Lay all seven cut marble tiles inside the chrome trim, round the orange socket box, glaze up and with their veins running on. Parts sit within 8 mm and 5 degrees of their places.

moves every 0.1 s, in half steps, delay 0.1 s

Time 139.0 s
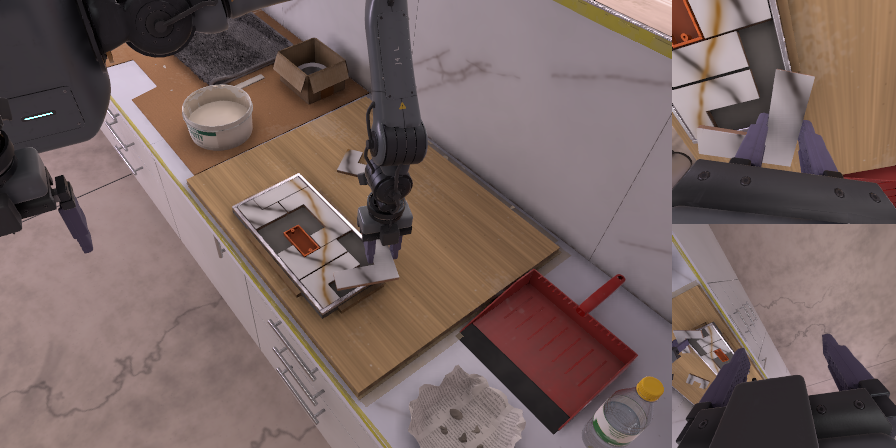C548 R418625352500600500409500460094e345522349 L523724431500600500596500528039e517590468

L460518543501444502500
L475526527500464500500
L490528513498486501500
L500518503500496500500
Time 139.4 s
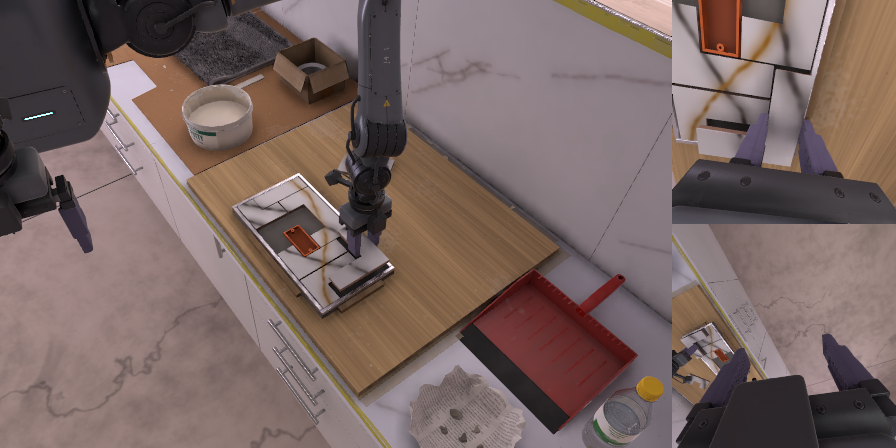C548 R418625352500600500409500460094e345522349 L516728438500600500581500559039e517589469

L500506500
hold
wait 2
L500504500
L500510500
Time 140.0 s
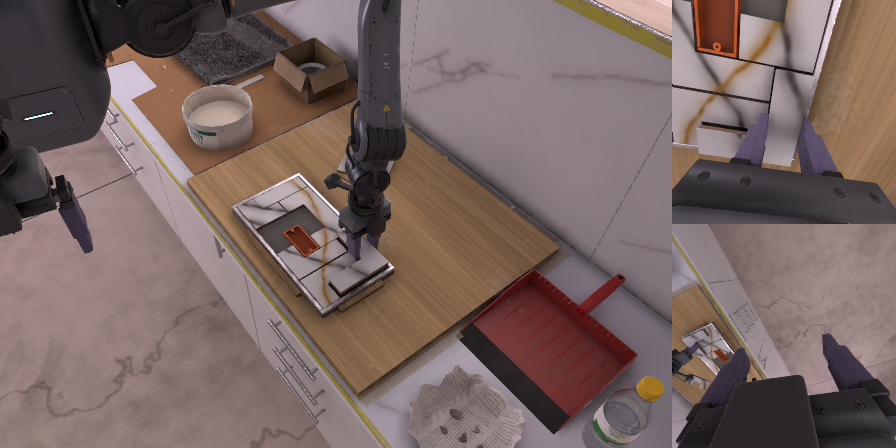C548 R418625352500600500409500460094e345522349 L516730439500600500580500560039e517591469

L500512500498500501500
L500510500
L500508500
L500506500
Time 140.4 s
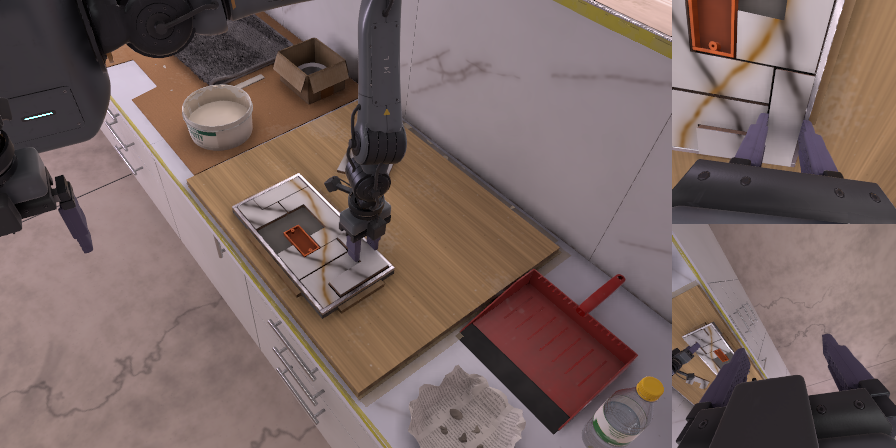C548 R418625352500600500409500460094e345522349 L516732439500600500580500560039e517593469

hold
hold
L500500500500500500510
L500500500500500500508
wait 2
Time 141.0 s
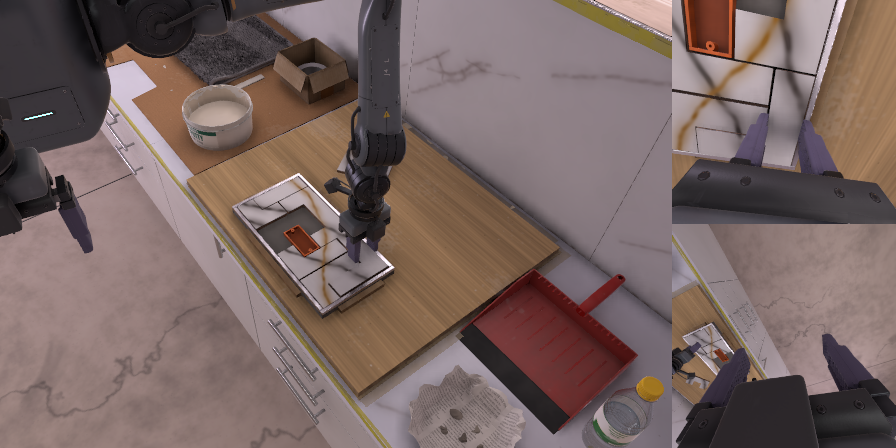C548 R418625352500600500409500460094e345522349 L515733439500600500580500560039e517594469

hold
hold
hold
hold
L500482507500498500500
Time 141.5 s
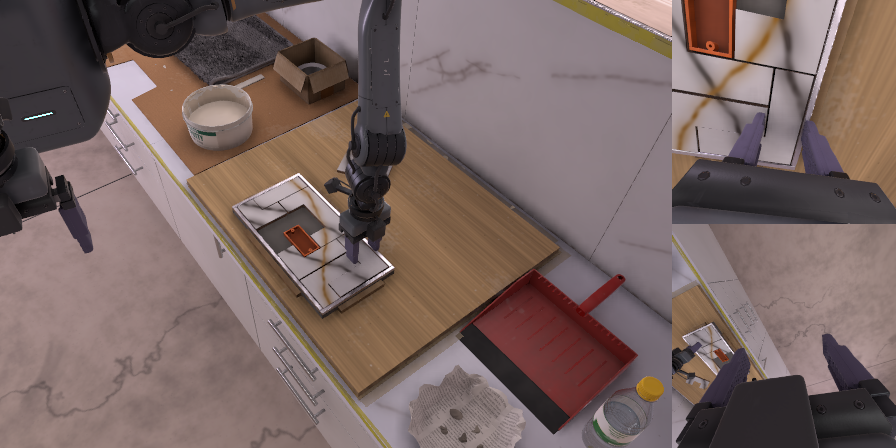C548 R418625352500600500409500460094e345522349 L515733439500600500580500560047e517594469

L500464520500494500507
L504466558500486500500
L505478595500476500500
L503488616500472500500
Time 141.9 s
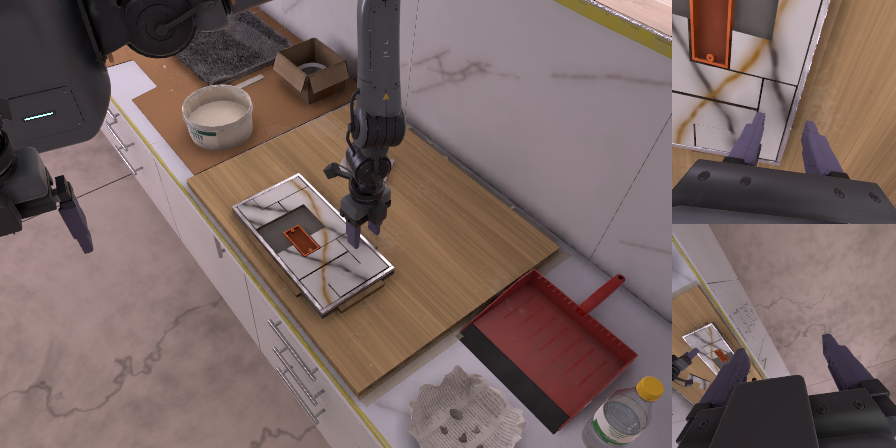C548 R418625351500600500409500460094e345522349 L516727447500600500575500566047e517586469

L504494620500470500500
L504498620500470500500
L504500620500470500500
L506500622500470500500
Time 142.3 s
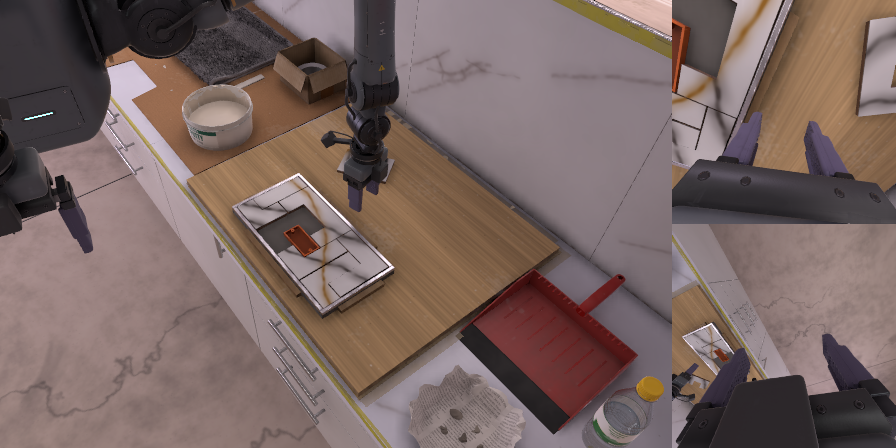C548 R418625352500600500409500460094e345522349 L517726474500600500558500581054e515580470

L504502620500470500500
L503508609499472498500
L502514592499476498500
L502520562500484500500
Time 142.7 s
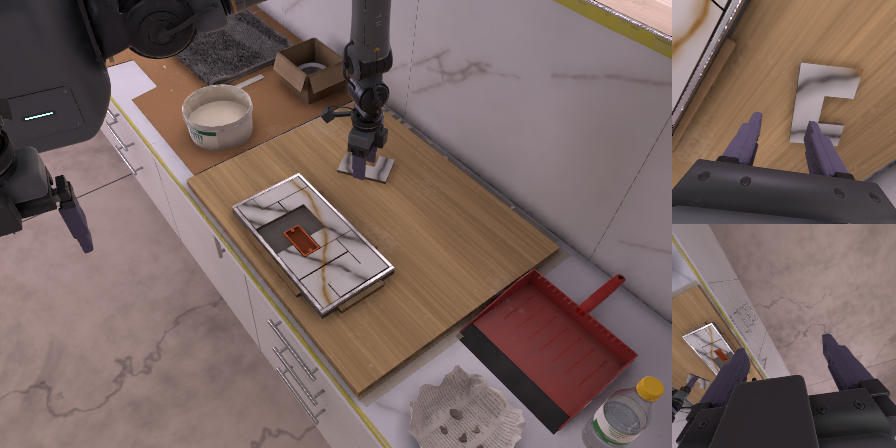C548 R418625352500600500409500460094e345522349 L518727499500600500539500592054e515585471

L501522534500492500500
L500516513
hold
hold
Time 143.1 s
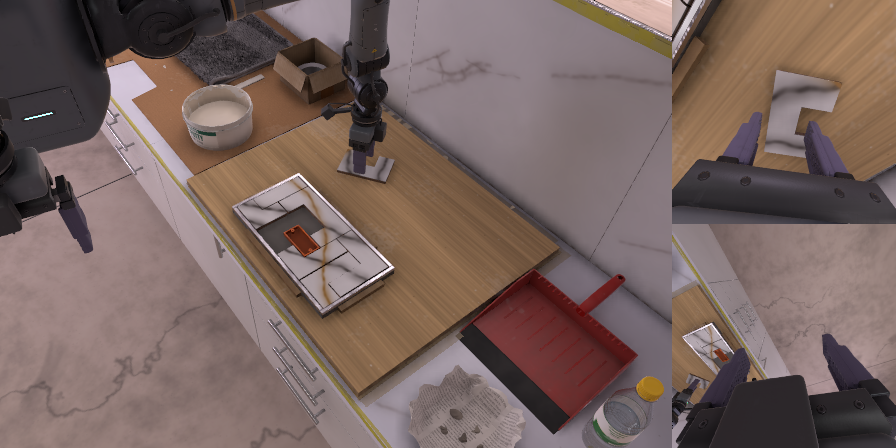C548 R418625352500600500409500460094e345522349 L518731505500600499534501594054e515593473

hold
L500518500
L500534500
L499530498
L500518500
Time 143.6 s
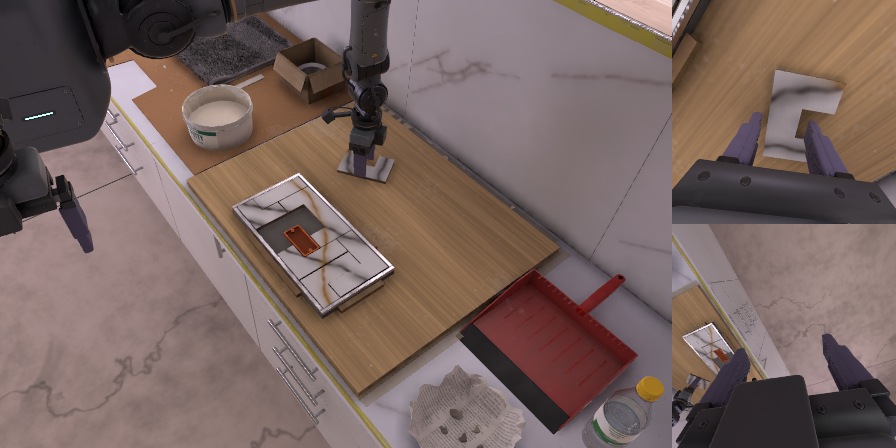C548 R418625352500600500409500460094e345522349 L518735505500600499534501594054e515596473

hold
L500502500
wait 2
L500500500500500500475
hold
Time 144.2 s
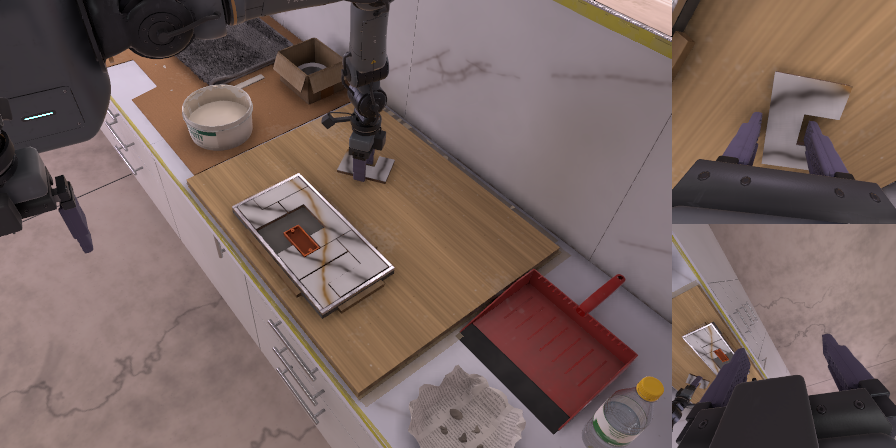C548 R418625352500600500409500460094e345522349 L518737505500600500534500594054e515599473

hold
hold
hold
hold
hold
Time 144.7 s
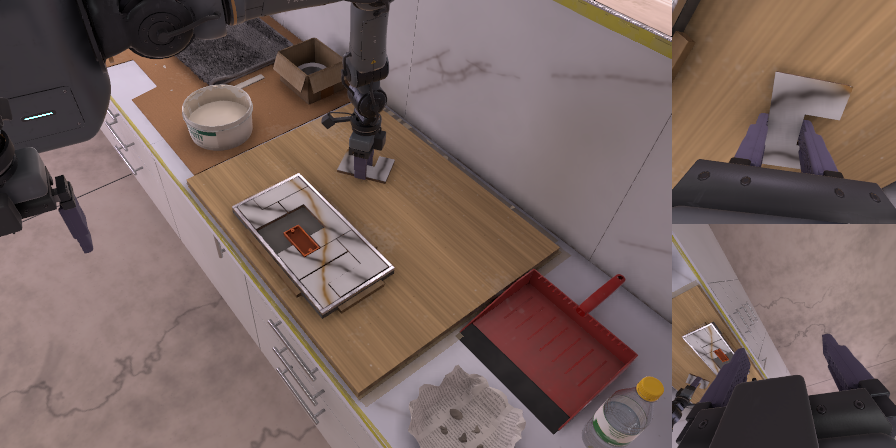C548 R418625352500600500409500460094e345522349 L518737505500600499534500594040e515599473

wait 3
L500478500
L499454498503502500500
L487440487503520500500
L471440469500542500500
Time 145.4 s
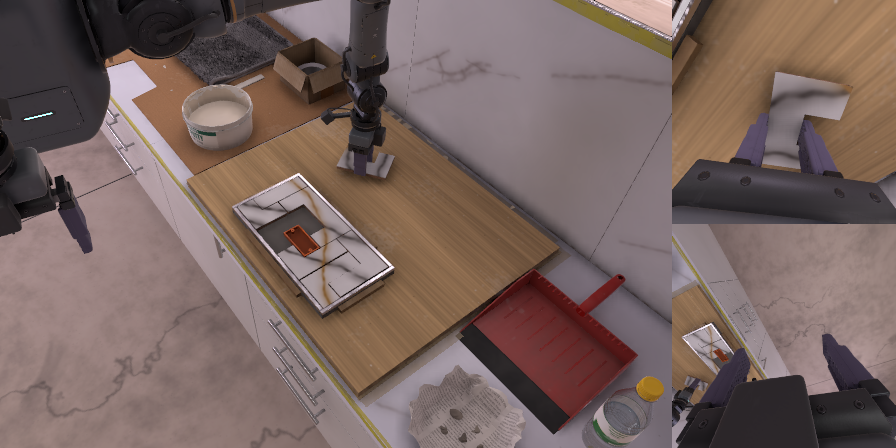C548 R418625352500600500409500460094e345522349 L518732505500600500534500594039e515594473

L454460457498560501500
L448482449498570501500
L446496446500574500500
L447498445500574500500
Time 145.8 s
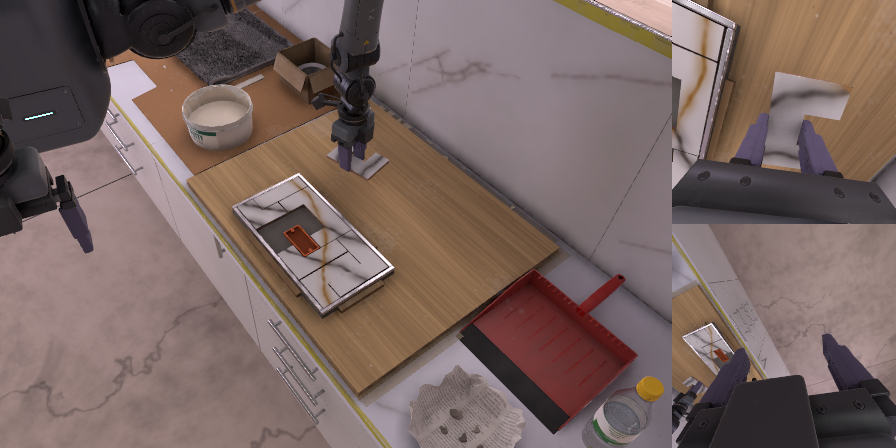C548 R418625352500600500409500460094e345522349 L509723496500600500570500572039e516583470

L447500445500574500500
L446500446500574500500
L444500447501576502500
L446500446500576503500
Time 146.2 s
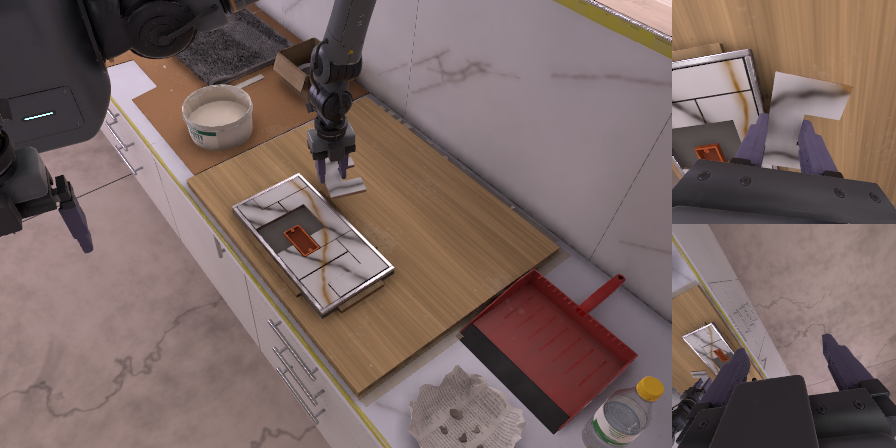C548 R418625352500600500409500460094e345522349 L497723484501600500597499523039e516582469

L447500445498574501500
L446500446500574500500
L444500447500576500500
L447502447500574500500
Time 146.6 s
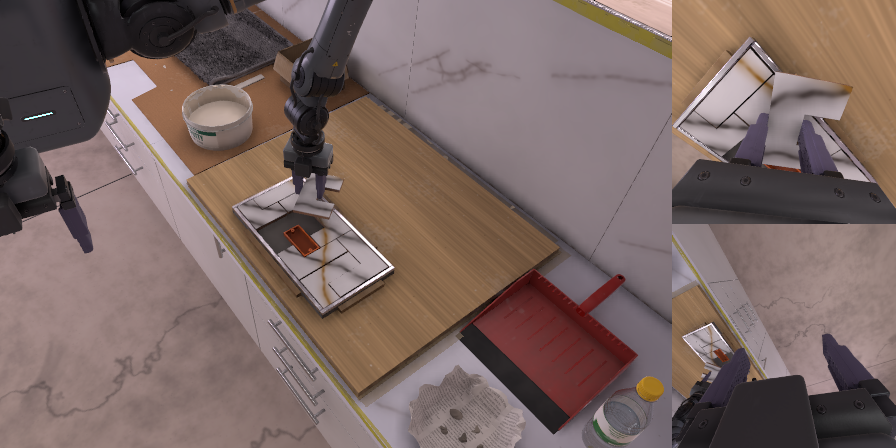C548 R418625352500600500409500460094e345522349 L485723472500600500594500466039e516584469

L452510451500568500500
L460518458498558501500
L472526474498536501500
L489528489500514500500
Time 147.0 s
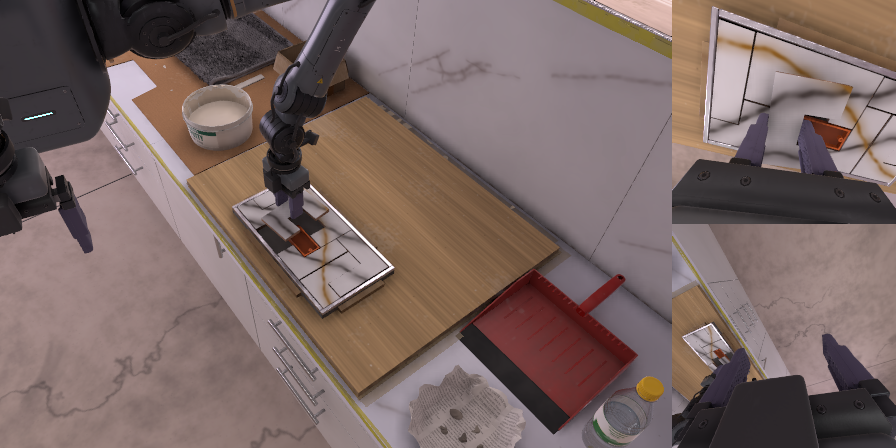C548 R418625352500600500409500460094e345522349 L475726462500600500565500424039e517591470

L498518497500504500500
hold
hold
hold
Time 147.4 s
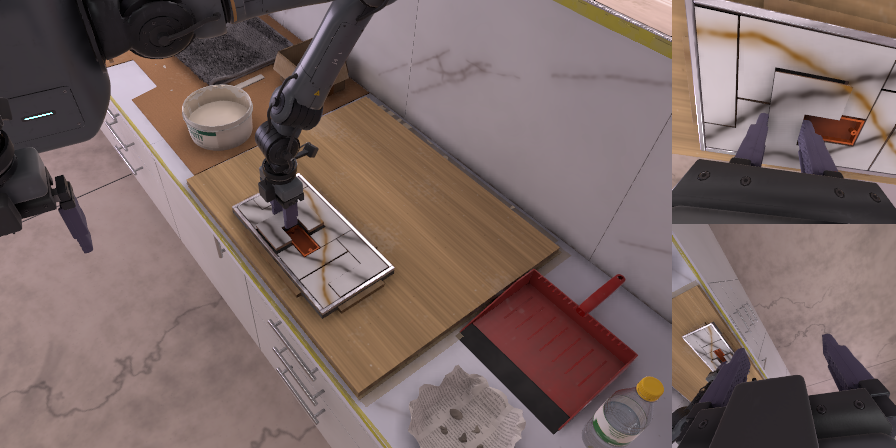C548 R418625352500600500409500460094e345522349 L473730460500600500560500420039e516596471

hold
L500504500
L500510500
L500512500
L500510500
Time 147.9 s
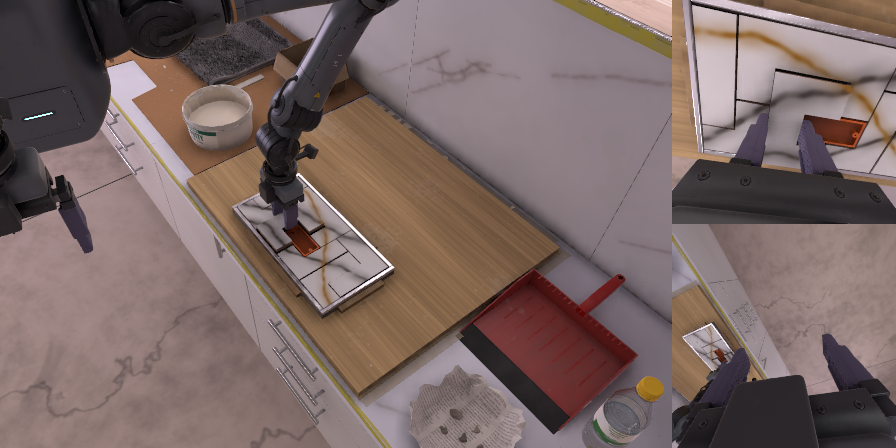C548 R418625352500600500409500460094e345522349 L473731460500600500560500420039e516597471

L500508500
L502506499
hold
L500500500
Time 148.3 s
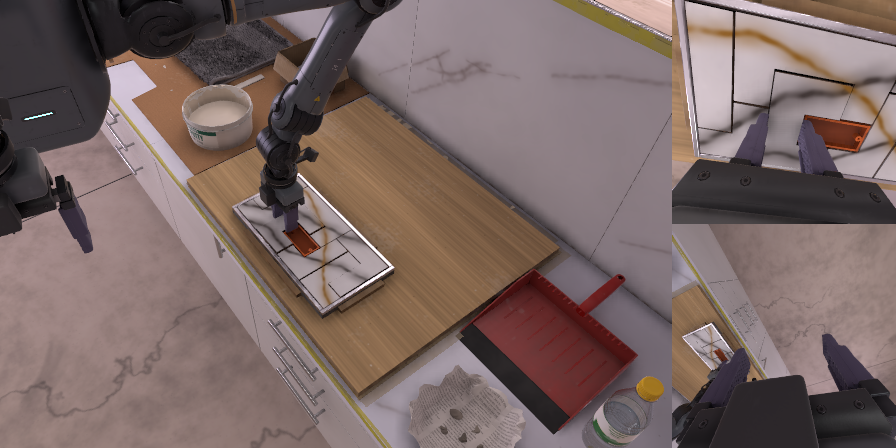C548 R418625352500600500409500460094e345522349 L473733460500600500560500420039e516599471

hold
hold
L500500500500500500510
L500500500500500500508
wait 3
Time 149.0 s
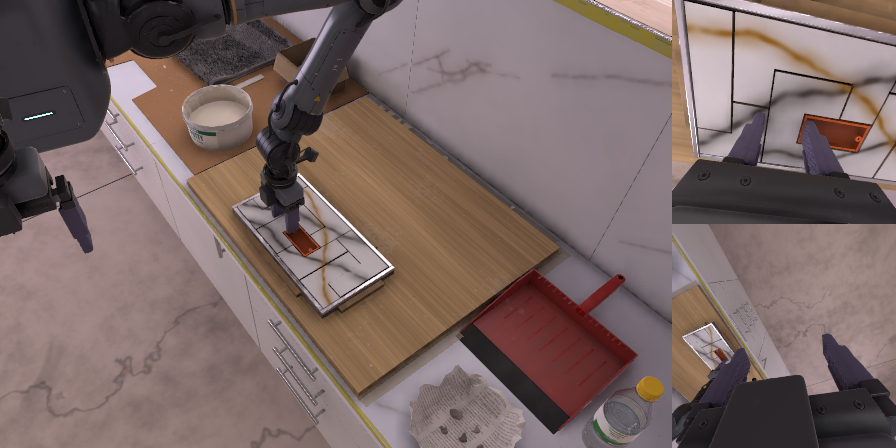C548 R418625352500600500409500460094e345522349 L473733460500600500560500420049e516599471

hold
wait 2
L501484502
L504464505500500500523
L516438511
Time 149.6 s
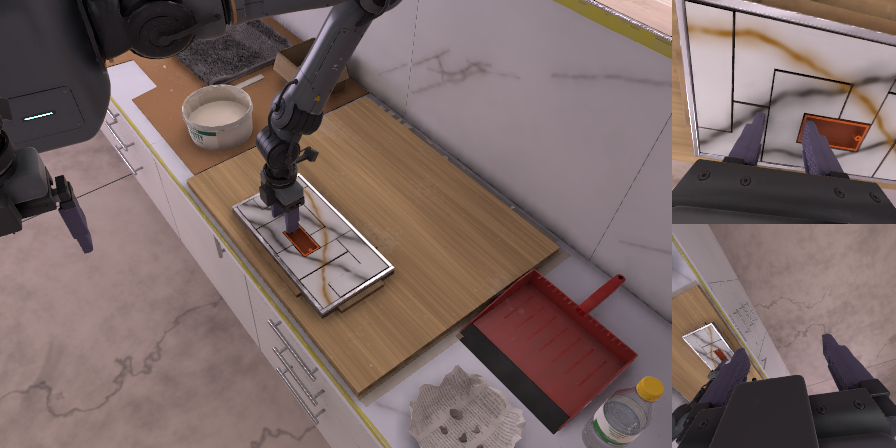C548 R418625352500600500409500460094e345522349 L473732460500600500560500420047e516598471

L527418519500500500540e497400487
L543408533500502500540
L556408540500500500535
L561418546500500500500
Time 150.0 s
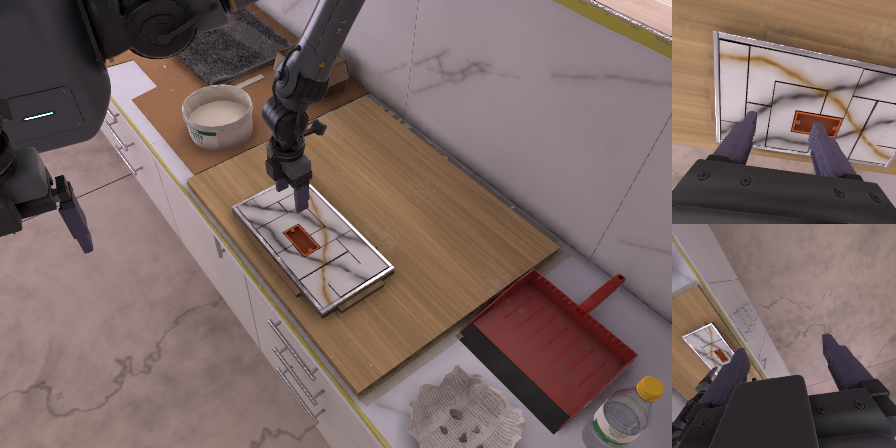C548 R418625352500600500409500460094e345522349 L479715464500600500560500420073e516578468

L560432545
L548454536
L533472523
L513486510
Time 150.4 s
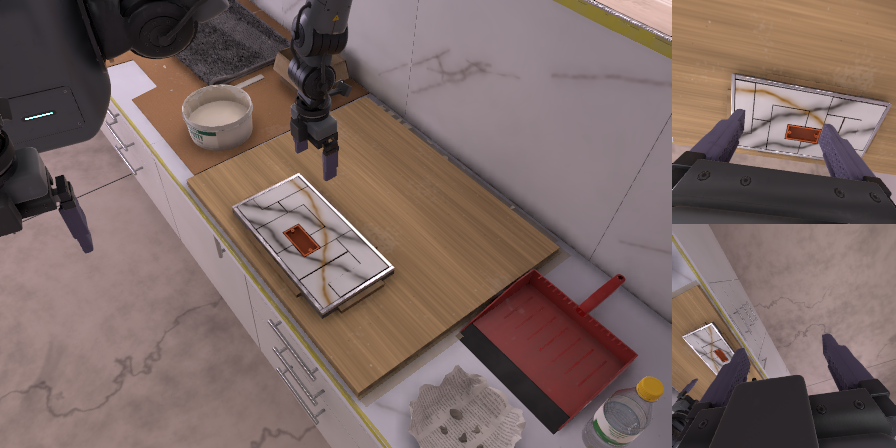C548 R418625352500600500409500460094e345522349 L491700474500600500560500420094e511558461

hold
hold
hold
hold
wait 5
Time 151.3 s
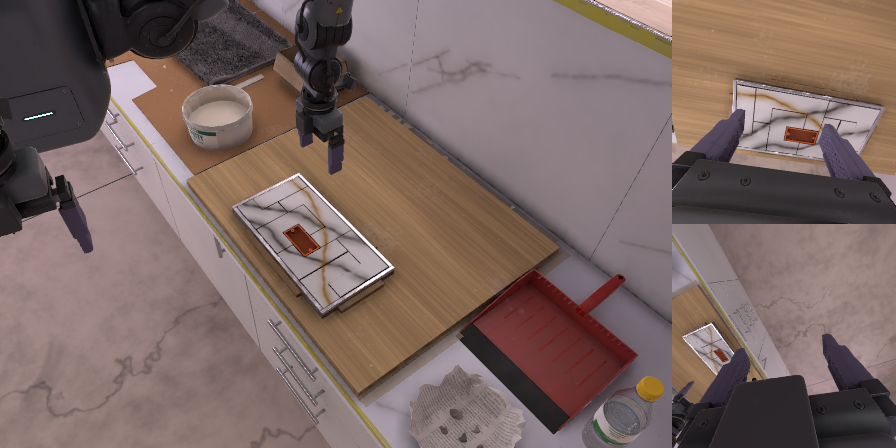C548 R418625352500600500409500460094e345522349 L493698475500600500560500420094e510556460

L501500502
hold
hold
hold
hold
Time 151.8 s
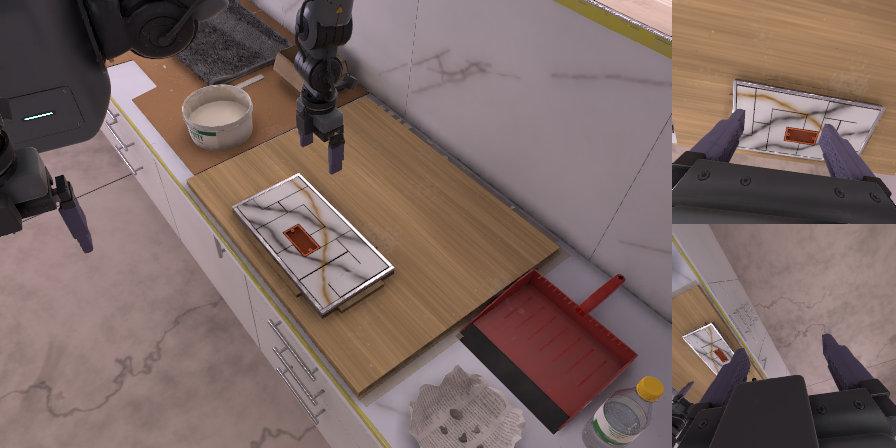C548 R418625352500600500409500460094e345522349 L493698475500600500560500420094e510556460

hold
hold
hold
hold
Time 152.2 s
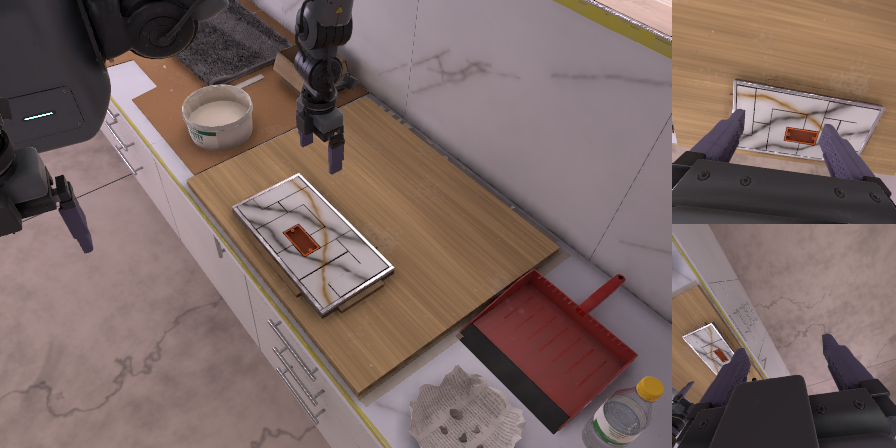C548 R418625352500600500409500460094e345522349 L493698475500600500560500420094e510556460

done
